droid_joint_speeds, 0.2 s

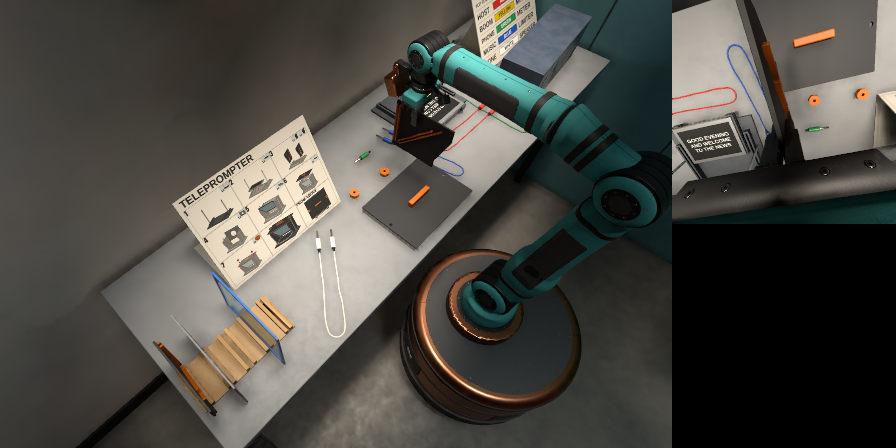R joints 19 -12 107 -1 86 -7, 502 -152 203, -2 -1 -100, 20 98 -1, 5. Base. Camera 216 742 1058, 29 -46 -84, -85 -53 0

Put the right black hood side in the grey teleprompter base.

[0.44, 0.16, -0.14, 0.00, -0.03, -0.44, 1.00, 0.000, 0.000, 0.00]
